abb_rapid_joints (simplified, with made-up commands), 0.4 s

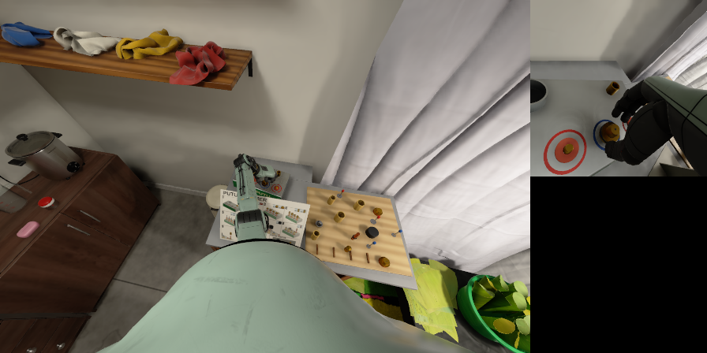R joints -6 33 53 -36 -80 84, 721 -30 894, 1 0 -100, 29 -96 0, 45, tips 17 24 148, 31 87 150, 8 90 150, -13 50 70. Torso joints 793. Base. Camera 104 30 1767, 60 -6 -80, -7 -100 2
MoveAbsJ [-5.9,32.7,52.8,-35.9,-79.5,84.3], v10, fine, tool0;
g_MoveTo 44.7;
Set_thumb [17.3,24.4,148.3];
Set_index [31.1,86.8,149.7];
Set_middle [8.1,89.5,149.7];
Set_ring [-13.3,50.3,70.4];
Set_torso [792.9];
Set_base [0.0,0.0,0.0];

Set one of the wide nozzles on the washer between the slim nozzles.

MoveAbsJ [0.1,28.2,66.4,-34.4,-83.6,74.1], v200, fine, tool0;
g_MoveTo 58.1;
Set_thumb [18.6,18.2,148.8];
Set_index [30.9,94.5,149.5];
Set_middle [8.1,95.4,149.4];
Set_ring [-13.3,49.0,79.6];
